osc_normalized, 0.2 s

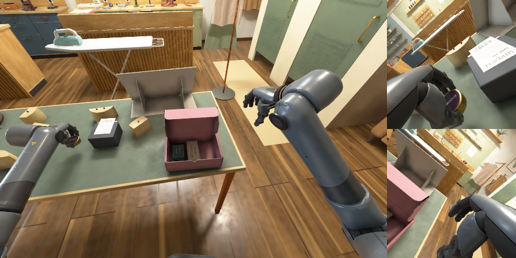R 550 -182 285, 20 4 -98, 96 21 20, 65, tips 17 6 124, 27 87 125, 6 88 124, -16 88 121. L 567 594 76, 14 5 -99, -94 -31 -14, 46, tips 17 -16 123, 26 -78 125, 6 -80 125, -15 -72 121. Base. Head 3 46. Camera 131 4 625, 70 3 -72, 5 -100 0

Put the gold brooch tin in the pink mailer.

[0.000, 0.000, 0.000, 0.000, 0.000, 0.000, -0.35, 0.000, 0.000, 0.000, 0.000, 0.000, 0.000, 0.000, 0.000, 0.000, 0.000, 0.000, 0.000, -0.089, -0.129, 0.216, 0.000, 0.000, 0.000, 0.35, 0.000, 0.000, 0.000, 0.000, 0.000, 0.000, 0.000, 0.000, 0.000, 0.000, 0.000, 0.000, 0.000, 0.000, 0.000, 0.000, 0.000]
